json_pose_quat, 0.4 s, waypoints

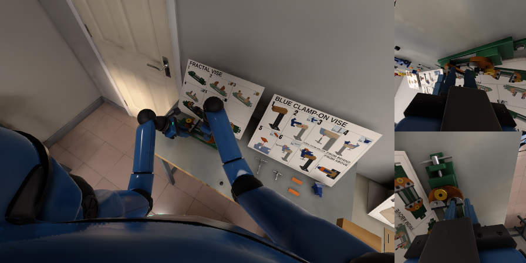R 532 61 1000, 1 3 -100, -95 31 0, 22. L 524 173 1004, 30 -60 -74, 89 45 0, 23. Base. Camera 100 18 1716, 52 12 -84, 22 -97 0
{"right": {"position": [0.532, 0.061, 1.000], "rotation": [0.012, -0.586, 0.810, 0.012], "gripper": 0.022}, "left": {"position": [0.524, 0.173, 1.004], "rotation": [0.307, 0.491, 0.794, -0.188], "gripper": 0.023}, "base": [0.000, 0.000, 0.000]}

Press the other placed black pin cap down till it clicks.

{"right": {"position": [0.533, 0.059, 0.997], "rotation": [-0.001, -0.587, 0.810, 0.002]}, "left": {"position": [0.523, 0.172, 1.004], "rotation": [0.306, 0.493, 0.793, -0.186]}, "base": [0.000, 0.001, 0.000]}
